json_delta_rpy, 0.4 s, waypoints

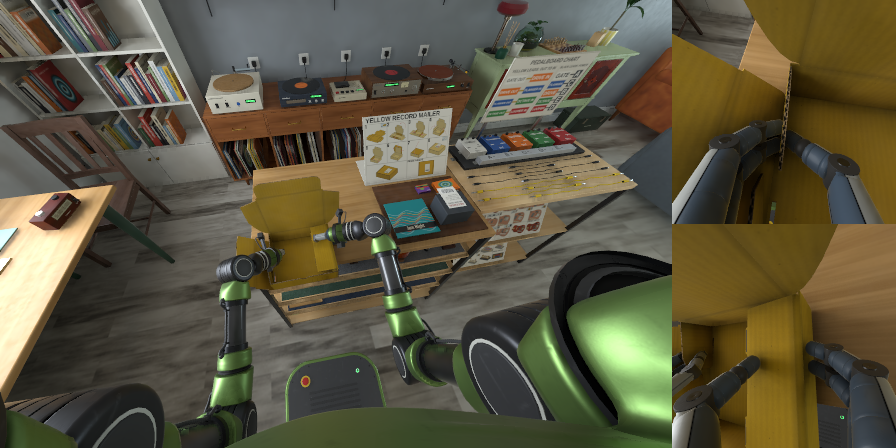R 545 -53 68, 40 37 -84, 9 -93 -36, 50, tips 0 -35 145, 12 31 147, -12 33 147. L 541 152 34, 60 6 -80, 9 -100 -1, 0, tips 0 6 144, 12 -8 145, -12 -8 147. Base. Head -10 54. Camera 102 -14 774, 58 -10 -81, -17 -99 0

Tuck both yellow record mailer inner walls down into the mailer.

{"right": {"position": {"x": 0.1, "y": 1.6, "z": -4.5}, "rotation": {"roll": -2.2, "pitch": 0.2, "yaw": 0.1}, "grip": 0.41, "thumb": {"thumb_x": 0.0, "thumb_y": -1.6, "thumb_z": 0.2}, "index": {"index_x": 0.0, "index_y": 0.7, "index_z": 0.2}, "middle": {"middle_x": 0.0, "middle_y": -1.0, "middle_z": -0.1}}, "left": {"position": {"x": -0.2, "y": 0.0, "z": -5.7}, "rotation": {"roll": -0.3, "pitch": 1.1, "yaw": -0.1}, "thumb": {"thumb_x": 0.0, "thumb_y": -22.3, "thumb_z": -13.2}, "index": {"index_x": 0.0, "index_y": 18.5, "index_z": -8.1}, "middle": {"middle_x": 0.0, "middle_y": 24.9, "middle_z": -15.0}}}
